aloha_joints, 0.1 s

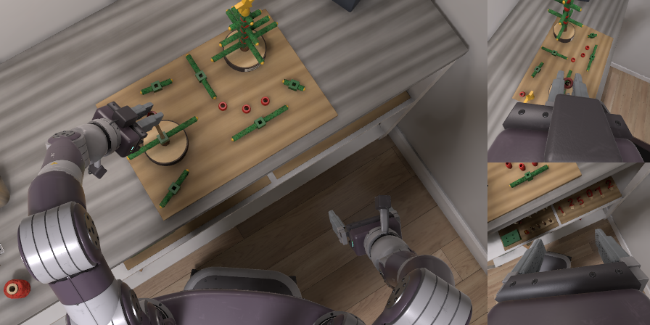R joints 30 -9 43 137 118 31 13, 332 -228 971, 56 21 -80, 35 -94 0, 94. L joints 24 15 14 116 -100 -43 49, 488 213 1064, 56 -49 -67, -65 -76 1, 20. Torso joints 719. Base. Camera 148 8 2163, 22 1 -97, 7 -100 1
[0.412, 0.257, 0.251, 2.032, -1.740, -0.747, 0.858, 0.21, 0.526, -0.163, 0.751, 2.392, 2.065, 0.548, 0.234, 1.00, 0.719, 0.000, 0.000, 0.000]

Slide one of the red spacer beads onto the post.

[0.412, 0.296, 0.306, 2.019, -1.654, -0.736, 0.739, 0.00, 0.525, -0.163, 0.751, 2.392, 2.065, 0.547, 0.234, 1.00, 0.719, 0.000, 0.000, 0.000]
